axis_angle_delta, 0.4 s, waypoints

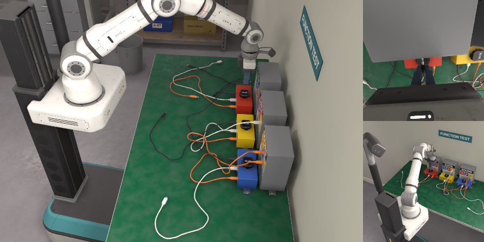R 685 258 136, 0 -1 -100, 14 -99 1, 9. Base. Camera 719 -1058 1090, -17 71 -68, 97 23 0

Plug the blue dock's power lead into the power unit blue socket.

position: 1.5 0.4 -1.1; rotation: 0.26 -0.96 -0.05 0.4; gripper: 0.0
base: 0.0 0.0 0.0
